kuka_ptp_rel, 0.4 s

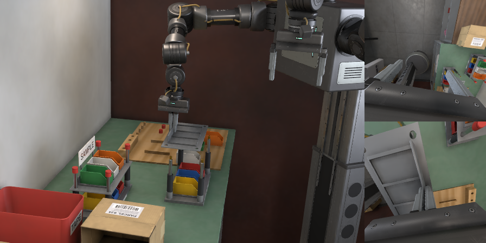R joints 88 26 -114 97 -66 -5 -79, 511 -209 213, 1 0 -100, 86 -51 1, 4. L joints 152 49 -133 124 -77 35 -156, 401 370 546, 0 0 -100, 76 -65 0, 110. Torso joints 913. Base. Camera 1140 1410 840, -36 -87 -33, -93 37 4

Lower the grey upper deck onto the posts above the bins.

R: PTP_REL {A1 -0.45, A2 -6.06, A3 0.75, A4 -2.82, A5 -0.59, A6 0.71, A7 3.50}
R: GRIP(0.0)
L: PTP_REL {A1 0.01, A2 -0.24, A3 0.13, A4 -0.01, A5 0.05, A6 0.16, A7 0.21}
